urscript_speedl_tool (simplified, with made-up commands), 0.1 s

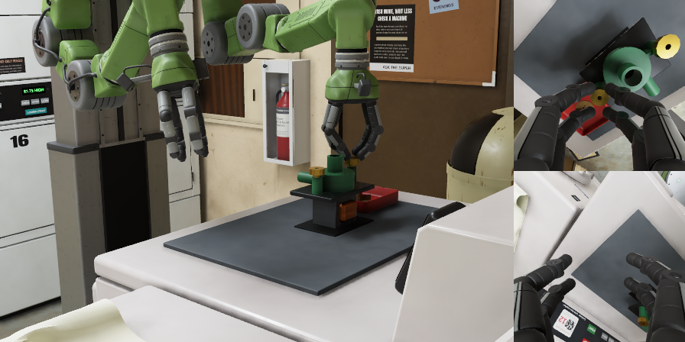R -110 200 1060, 18 95 -25, 1 25 97, 68, tips 18 -42 147, 18 42 147, -18 42 146, -18 -42 147. L 168 243 1238, 1 100 0, -99 0 -11, 10, tips 18 14 147, 18 -13 146, -18 -12 146, -18 13 146. Base. Camera 378, 0 22 98, 100 2 0

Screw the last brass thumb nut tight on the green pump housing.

right: speedl(in_tool([0.000, 0.000, 0.000, 0.00, 0.00, 0.00]), a=5)
right: rq_move(117)
right: set_thumb([0.000, 0.000, 0.000])
right: set_index([0.000, 0.000, 0.000])
right: set_middle([0.000, 0.000, 0.000])
right: set_ring([0.000, 0.000, 0.000])
left: speedl(in_tool([-0.001, 0.000, -0.007, 0.01, 0.00, -1.64]), a=5)
left: rq_move(222)
left: set_thumb([0.008, -0.010, -0.003])
left: set_index([0.000, 0.000, 0.000])
left: set_middle([0.000, 0.009, -0.001])
left: set_ring([0.000, 0.000, 0.000])
set_base([0.000, 0.000, 0.00])
